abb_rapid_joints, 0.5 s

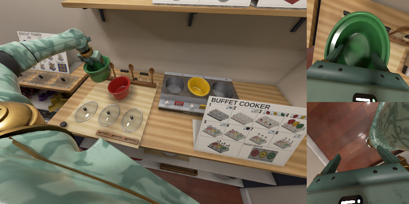R joints 28 29 -128 52 -117 20 -129, 84 -323 558, -26 0 -97, -1 100 0, 110. L joints 78 81 -80 73 104 -74 36, 468 647 1070, 34 15 -93, 37 -93 -1, 84. Torso joints 429. Base. Head 30 50. Camera 105 40 1461, 56 32 -77, 50 -87 0
T_ROB_R: MoveAbsJ [28.4,28.9,-127.7,52.3,-117.5,20.3,-128.5], vmax, fine, tool0;
T_ROB_R: g_MoveTo 110.0;
T_ROB_L: MoveAbsJ [78.0,81.1,-80.0,73.1,103.6,-74.5,36.1], vmax, fine, tool0;
T_ROB_L: g_MoveTo 83.7;
Set_torso [428.6];
Set_base [0.0,0.0,0.0];
Set_head [30.1,50.0];

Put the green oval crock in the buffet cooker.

T_ROB_R: MoveAbsJ [28.4,29.0,-127.8,52.4,-117.6,20.3,-128.4], vmax, fine, tool0;
T_ROB_L: MoveAbsJ [90.3,75.6,-84.4,91.3,100.4,-94.4,79.5], vmax, fine, tool0;
T_ROB_L: g_MoveTo 97.9;
Set_base [0.0,0.1,0.0];
